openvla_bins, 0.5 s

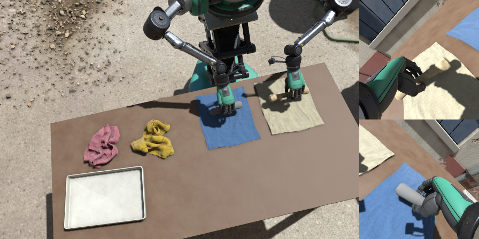R 238 -60 1432, 9 48 87, 25 83 -49, 31, tips 15 22 124, 21 69 125, 4 69 125, -12 69 121, -28 66 109. L 537 -125 1444, 9 53 84, -15 -83 54, 24, tips 15 -26 124, 21 -65 125, 4 -65 124, -13 -64 122, -27 -64 109. Base. Camera 2154, -7 -42 -91

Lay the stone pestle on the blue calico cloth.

131 134 145 128 127 126 45 128 128 128 128 128 128 128 128 128 128 128 128 128 128 128 126 134 144 133 127 129 23 128 128 128 128 128 128 128 128 128 128 128 128 128 128 128 128 128 128
